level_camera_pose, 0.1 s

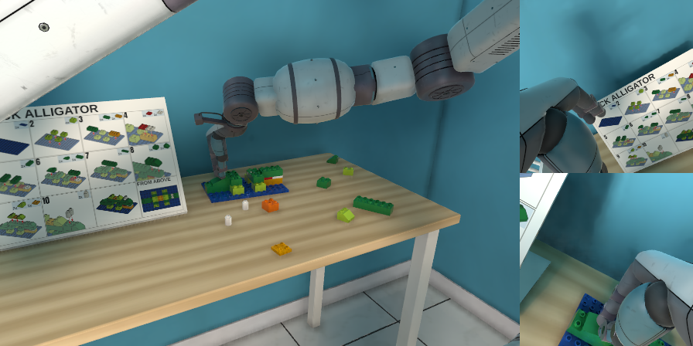R -106 395 1012, -2 100 3, -35 -3 94, 0, tips 18 49 152, 26 62 154, 9 55 88. L -410 67 669, 0 100 0, 53 0 -85, 119, tips 21 14 152, 30 -130 154, 6 -130 154. Base. Camera 1199, 0 37 93, 100 -1 0
R473599503498600503465497594000t500500500i500500500m500500500 L397517417500600500553500415119t500500500i500500500m500500500 B500500500

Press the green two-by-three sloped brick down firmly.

R474600504498600504466496594000t505518494i503485494m500500497 L397516418
